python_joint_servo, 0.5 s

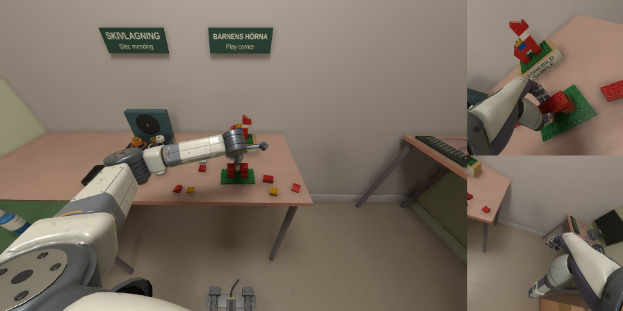R joints 86 90 -46 125 -89 92 -144, 400 -380 324, 0 0 -100, 100 0 0, 96, tips 15 -12 123, 21 106 124, 4 106 125, -13 107 122, -28 104 102. L joints 68 44 -71 102 39 -88 77, 612 224 74, 0 0 -100, -92 -40 0, 25, tips 15 -27 124, 23 -67 125, 6 -67 125, -10 -42 56, -22 -42 51. Torso joints 611. Base. Head 23 39. Camera 128 34 554, 71 31 -63, 40 -92 0
right.servo_j([1.499, 1.567, -0.807, 2.188, -1.546, 1.610, -2.521])
right.gripper.move(0.096)
right.move_thumb(0.015, -0.012, 0.123)
right.move_index(0.021, 0.106, 0.124)
right.move_middle(0.004, 0.106, 0.125)
right.move_ring(-0.013, 0.107, 0.122)
right.move_little(-0.028, 0.104, 0.102)
left.servo_j([1.185, 0.762, -1.245, 1.783, 0.680, -1.540, 1.351])
left.gripper.move(0.025)
left.move_thumb(0.015, -0.027, 0.124)
left.move_index(0.023, -0.067, 0.125)
left.move_middle(0.006, -0.067, 0.125)
left.move_ring(-0.010, -0.042, 0.056)
left.move_little(-0.022, -0.042, 0.051)
torso.move(0.611)
base.move(0.000, 0.000, 0.000)
head.move(0.407, 0.682)

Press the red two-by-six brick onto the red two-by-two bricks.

left.servo_j([1.175, 0.761, -1.250, 1.778, 0.671, -1.524, 1.348])
left.gripper.move(0.010)
left.move_thumb(0.019, -0.067, 0.106)
left.move_index(0.021, -0.046, 0.117)
left.move_middle(0.005, -0.046, 0.116)
left.move_ring(-0.010, -0.043, 0.056)
left.move_little(-0.021, -0.042, 0.051)
